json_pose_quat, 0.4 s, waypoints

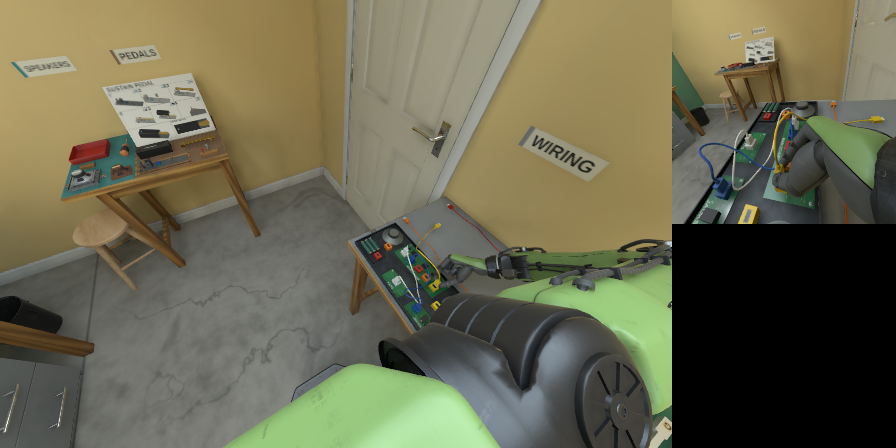R 222 -469 57, -3 66 -75, 100 -5 -7, 3, tips 17 34 124, 15 60 126, 7 45 63, -10 43 55. Base. Head -29 52. Camera 116 -37 721, 55 -30 -78, -48 -88 0
{"arm": {"position": [0.222, -0.469, 0.057], "rotation": [0.267, -0.686, -0.637, -0.229], "gripper": 0.003, "thumb": [0.017, 0.034, 0.124], "index": [0.015, 0.060, 0.126], "middle": [0.007, 0.045, 0.063], "ring": [-0.010, 0.043, 0.055]}, "base": [0.000, 0.000, 0.000], "head": [-0.500, 0.899]}

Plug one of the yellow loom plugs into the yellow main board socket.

{"arm": {"position": [0.222, -0.467, 0.052], "rotation": [0.238, -0.675, -0.659, -0.229], "gripper": 0.000, "thumb": [0.016, 0.045, 0.120], "index": [0.018, 0.046, 0.122]}}
